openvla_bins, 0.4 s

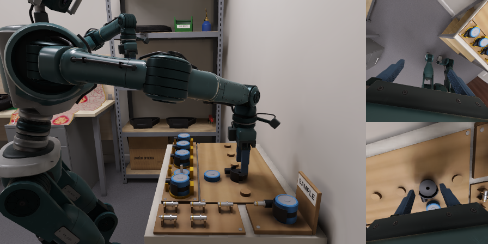R 181 125 758, 2 96 29, -4 29 -96, 63. L -232 -225 1104, 2 96 28, 39 25 -89, 110. Base. Camera 387, -2 -96 -28

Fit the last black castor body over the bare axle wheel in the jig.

129 148 133 126 126 128 96 128 128 128 128 128 128 255 128 128 128
